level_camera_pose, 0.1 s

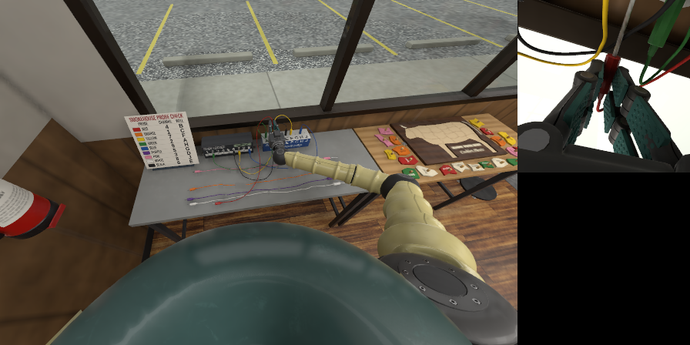R 77 657 780, -15 0 99, -99 0 -15, 13. Base. Head -6 55. Camera 827, 0 82 57, 100 0 0
R519664445485500599401500485013 B500500500 E500500

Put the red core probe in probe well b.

R519666445485500599401500485000 E499500
